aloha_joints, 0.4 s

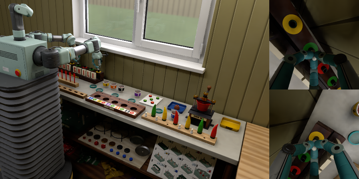R joints 93 11 -105 48 -112 87 20, 696 -122 134, 19 -2 -98, -97 13 -20, 4, tips 0 -8 145, 8 4 146, -11 7 145. L joints 88 16 -94 54 -123 80 11, 725 130 133, 35 -5 -93, 93 -12 36, 4, tips 0 9 145, 8 -5 145, -10 -7 146. Torso joints 385. Base. Camera -907 -1169 809, 84 35 -42, 42 -90 7
[1.544, 0.282, -1.636, 0.951, -2.150, 1.399, 0.187, 0.03, 0.000, 0.009, 0.145, 0.008, -0.005, 0.145, -0.010, -0.007, 0.146, 1.630, 0.186, -1.829, 0.838, -1.950, 1.525, 0.343, 0.03, 0.000, -0.008, 0.145, 0.008, 0.004, 0.146, -0.011, 0.007, 0.145, 0.385, 0.000, 0.000, 0.000]

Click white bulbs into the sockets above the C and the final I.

[1.498, 0.155, -1.640, 0.656, -2.067, 1.425, -0.010, 0.28, 0.000, -0.019, 0.124, -0.029, 0.014, 0.108, 0.029, 0.016, 0.105, 1.565, 0.128, -1.829, 0.689, -1.922, 1.511, 0.256, 0.28, -0.001, 0.020, 0.124, -0.030, -0.014, 0.108, 0.028, -0.015, 0.104, 0.384, 0.000, 0.000, 0.000]
